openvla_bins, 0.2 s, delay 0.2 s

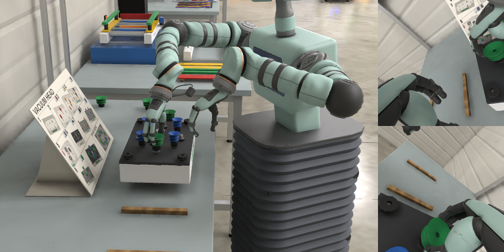R -96 37 1538, 1 93 37, -48 33 -82, 33, tips 13 17 104, 21 63 106, 5 63 105. L 40 10 1422, 0 93 37, 85 -19 49, 43, tips 13 -11 104, 20 -67 105, 5 -67 105. Base. Camera 750, 0 -93 -37

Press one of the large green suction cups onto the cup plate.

128 131 129 128 128 128 55 128 128 128 128 128 128 128 128 128 128 128 128 128 128 128 136 128 128 128 128 128 128 128 128 128 128 128 128
